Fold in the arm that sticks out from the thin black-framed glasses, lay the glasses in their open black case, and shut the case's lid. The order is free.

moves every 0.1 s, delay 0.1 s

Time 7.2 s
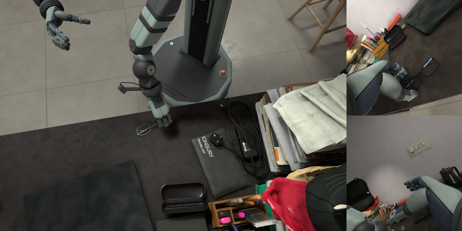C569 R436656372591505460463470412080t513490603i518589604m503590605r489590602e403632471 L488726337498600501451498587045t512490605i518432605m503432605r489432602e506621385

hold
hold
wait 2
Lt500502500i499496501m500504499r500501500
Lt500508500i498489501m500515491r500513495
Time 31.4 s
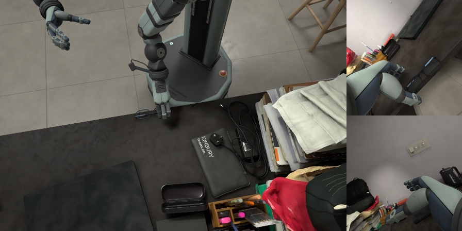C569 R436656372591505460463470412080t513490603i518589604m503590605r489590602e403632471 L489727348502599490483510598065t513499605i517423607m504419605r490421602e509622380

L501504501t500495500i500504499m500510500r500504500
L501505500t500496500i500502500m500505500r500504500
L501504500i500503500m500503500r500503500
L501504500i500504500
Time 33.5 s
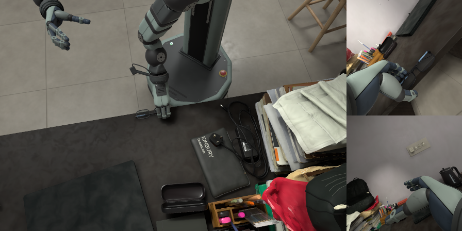C569 R436656372591505460463470412080t513490603i518589604m503590605r489590602e403632471 L489733348502599490483511598046t513490604i517431606m504431605r490430602e507628380

Lt500495500i500505500r500505500
Lt500496500i500505500m500505500r500505500
Lt500496500i500506500m500505500r500505500
Lt500496500i500506500m500505500r500506500
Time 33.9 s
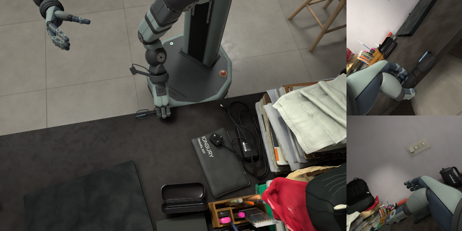C569 R436656372591505460463470412080t513490603i518589604m503590605r489590602e403632471 L489733348502599489483511598036t513485605i517436606m504436605r490437603e507628380

Lt500496500i500506500m500505500r500506500
Lt500496500i500507499m500505500r500506500
Lt500499500i500503499m500501500
Lt500495499i500504499m500501499
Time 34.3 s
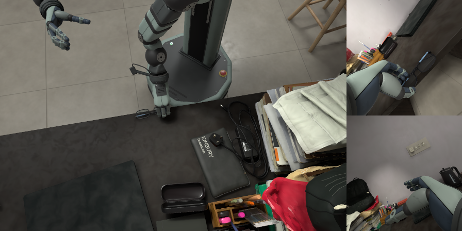C569 R436656372591505460463470412080t513490603i518589604m503590605r489590602e403632471 L489733348502599489483511598030t513482605i517440606m504440606r490444603e507627380

Lt500492498i500505499
Li500505499m500502499
Li500506499m500503500r500501500
hold
hold
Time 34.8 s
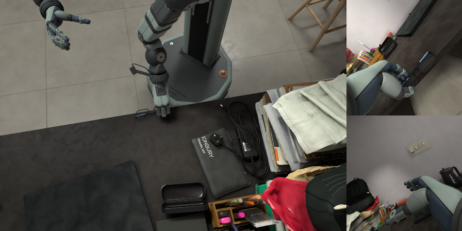C569 R436656372591505460463470412080t513490603i518589604m503590605r489590602e403632471 L489733348502599489483511598028t513480604i517440605m504440605r490445603e507627380

L502501502500496500500
L503501503500491500500e500508496
L504501504501486500500r500502499
L505501504501482500500t501496499i500504499m500502499
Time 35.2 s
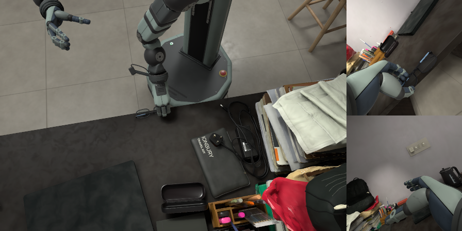C569 R436656372591505460463470412080t513490603i518589604m503590605r489590602e403632471 L489733349503599489475511596026t513480604i518442605m504440605r490445603e507629379

L505502505500480500500t500497500
L505502505500480500500m500501500r500501500
L505502504500480500500r500499500
L506502504501480500500i500501500
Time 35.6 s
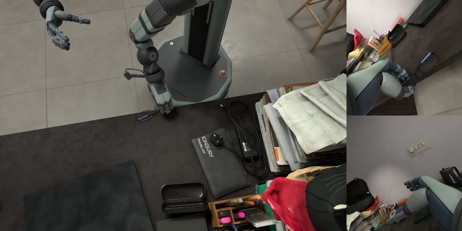C569 R436656372591505460463470412080t513490603i518589604m503590605r489590602e403632471 L491733350505599490453511588025t513479604i518443605m504441605r490447602e505631380

L505502504501479500500t500498500r500501500
L505502505501479500500r500501500
L505502505500479500500e495510503
L506502504500480500500e494508505
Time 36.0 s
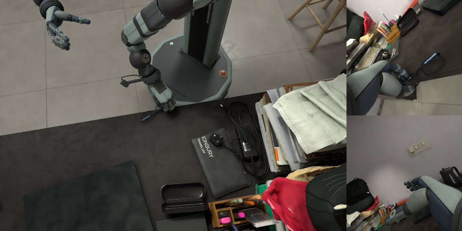C569 R436656372591505460463470412080t513490603i518589604m503590605r489590602e403632471 L492733352508599493428511568022t513477604i518444604m504442605r490446602e503636381

L506501504500480500500e493505508
L506501503501480500500t500498500i500502501m500502500r500501500
L505501503501479501500e495508504
L505501503500479501500i500501500e496508503
